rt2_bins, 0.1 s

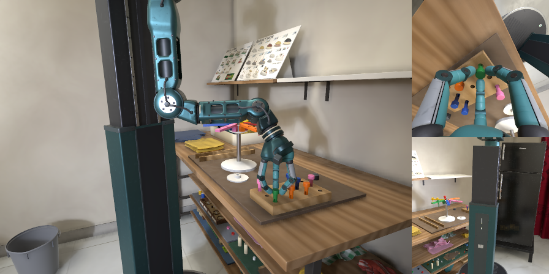R 348 152 88, 0 0 -100, -100 5 0, 22, tips 0 -20 152, 17 10 153, -17 10 153. Base. Camera 649 -476 401, -66 72 -21, 74 67 -3

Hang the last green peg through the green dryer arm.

0 128 128 128 128 128 128 225 128 126 127 129 129 127 128 128 127 128 128 128
